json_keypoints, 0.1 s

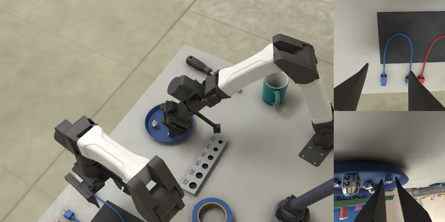R 443 -18 21, 48 47 -74, -70 72 0, 23. L 398 298 119, -2 3 -100, 8 100 3, 75. Camera -162 613 1282, 43 -43 -80, -76 -65 -6
{"right": {"points": [385.3, -73.8, 110.2, 457.5, -32.8, 21.1, 427.9, -2.3, 21.2]}, "left": {"points": [400.6, 294.3, 239.2, 402.2, 344.9, 120.5, 394.6, 250.3, 118.0]}}

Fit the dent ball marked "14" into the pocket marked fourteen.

{"right": {"points": [385.1, -73.4, 109.3, 453.2, -28.3, 20.1, 432.1, -6.5, 20.2]}, "left": {"points": [400.7, 294.1, 239.2, 402.3, 344.7, 120.5, 394.6, 250.0, 118.1]}}
